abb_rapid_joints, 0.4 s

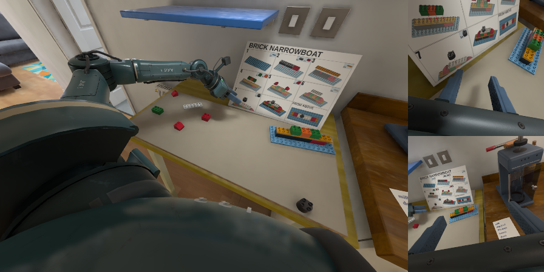R joints 49 75 17 138 -86 87 39, 346 -274 388, 87 33 -38, 34 -94 -5, 110. L joints 91 70 -98 96 -69 33 -27, 577 295 105, 61 -51 -61, -65 -76 0, 46. Torso joints 355. Base. Head 41 47. Camera 89 53 423, 51 45 -73, 66 -75 0
T_ROB_R: MoveAbsJ [48.7,75.0,17.3,138.4,-86.4,86.5,38.8], vmax, fine, tool0;
T_ROB_R: g_MoveTo 110.0;
T_ROB_L: MoveAbsJ [90.8,70.1,-98.1,95.9,-69.2,32.7,-27.1], vmax, fine, tool0;
T_ROB_L: g_MoveTo 46.0;
Set_torso [355.3];
Set_base [0.0,0.0,0.0];
Set_head [41.2,46.9];

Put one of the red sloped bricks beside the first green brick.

T_ROB_L: MoveAbsJ [87.3,79.4,-94.1,92.0,-61.8,35.5,-37.0], vmax, fine, tool0;
Set_base [-0.1,0.1,0.0];
Set_head [41.0,46.9];
